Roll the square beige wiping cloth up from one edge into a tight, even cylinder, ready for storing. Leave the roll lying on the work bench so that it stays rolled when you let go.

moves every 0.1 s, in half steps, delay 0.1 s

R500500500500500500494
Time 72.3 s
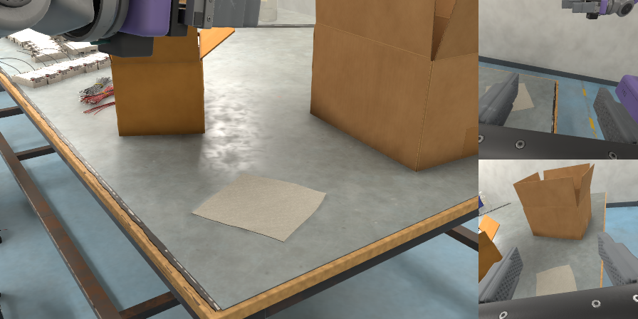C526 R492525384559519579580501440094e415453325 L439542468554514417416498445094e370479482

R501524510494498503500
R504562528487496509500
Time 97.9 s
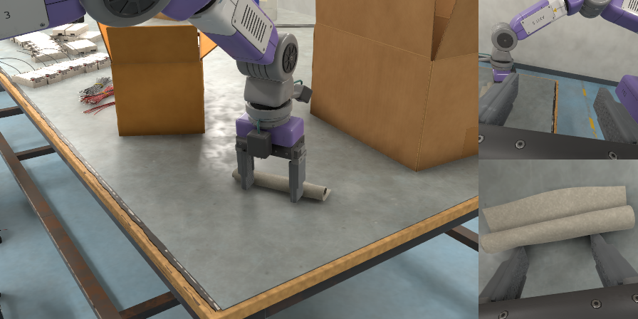C526 R511610443505599509587500451078e470514384 L439542468554514417416498445094e370479482

R507494513
R507496513504500500500
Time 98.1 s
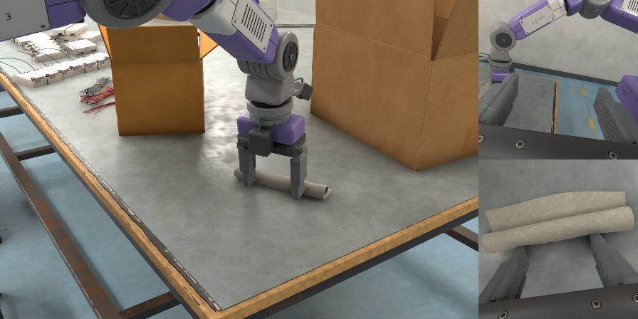C526 R512609444506599510587500451078e470515385 L439542468554514417416498445094e370479482

R507496513504500498500
R509498515504500498500
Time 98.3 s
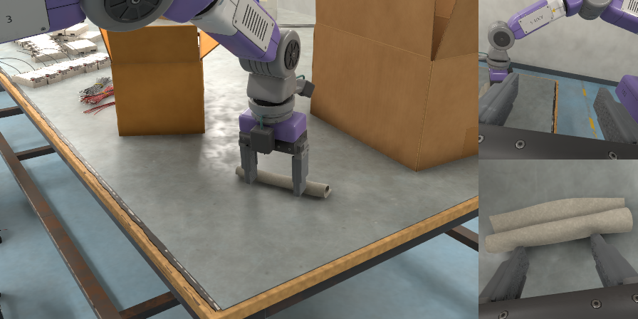C526 R512609446506599512587501451078e470516385 L439542468554514417416498445094e370479482

R510498517504500498500
R510498519504500498500
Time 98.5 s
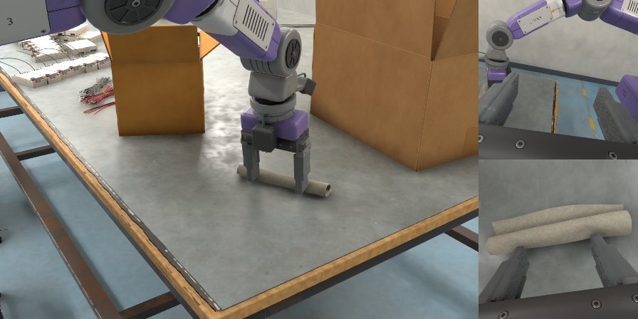C526 R513609447507599513587501451078e469516386 L439542468554514417416498445094e370479482

R510498519504500498500
R510498519504500498500
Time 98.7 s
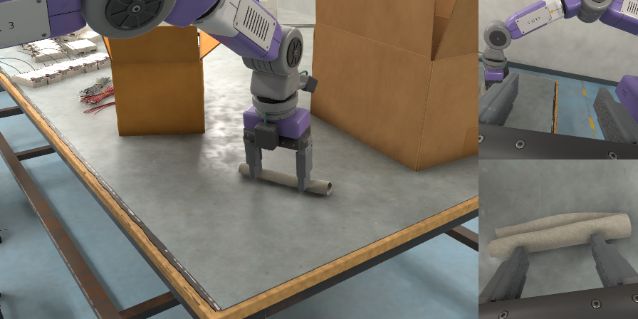C526 R515608449508599514587500451078e469518387 L439542468554514417416498445094e370479482

R512498519506500497500
R512498519506500497500
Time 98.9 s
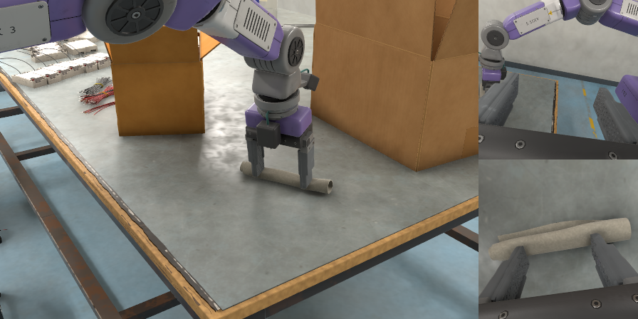C526 R516608452508598516587500451078e469519388 L439542468554514417416498445094e370479482

R510498517504500498500
R510498519504500496500
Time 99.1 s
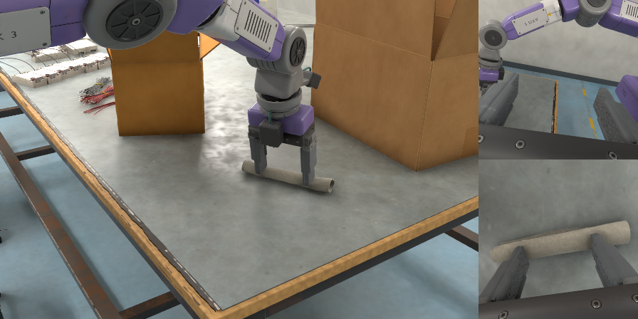C526 R517608453509598518587501451078e469521389 L439542468554514417416498445094e370479482

R510498519506500496500
R510498517506500497500
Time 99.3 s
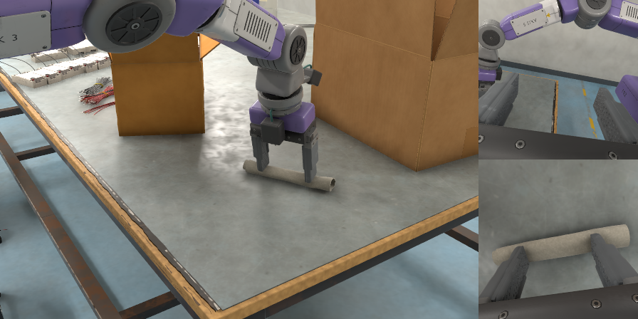C526 R518608456511598519587500451078e468522390 L439542468554514417416498445094e370479482

R511498517504500498500
R507500513
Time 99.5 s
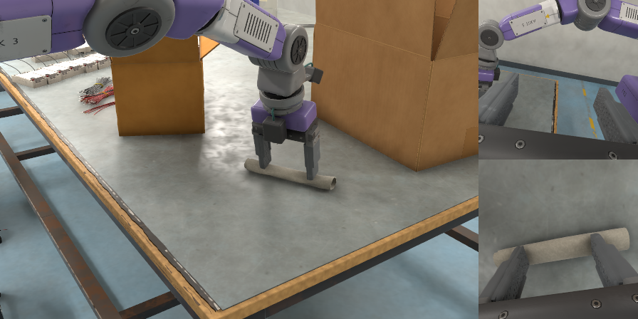C526 R519607457511597521587500451078e468523391 L439542468554514417416498445094e370479482

R503500508502500500500
R502500502
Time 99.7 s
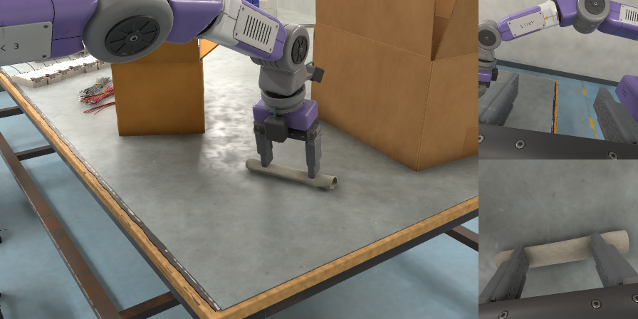C526 R520607459512597522587500452078e467525392 L439542468554514417416498445094e370479482

hold
hold
